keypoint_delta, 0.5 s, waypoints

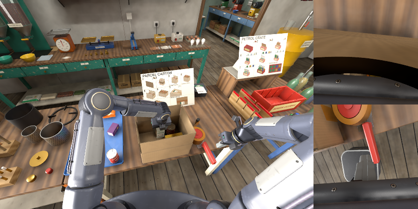R 325 621 317, -26 95 17, 96 26 0, 0. L 20 691 470, -4 98 19, 98 0 22, 65. Base. Head 0 45. Camera 1593, 0 71 71, 100 0 0

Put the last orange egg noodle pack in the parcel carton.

R500500499500499501500499501 L490332494501498504501499503 B500500500
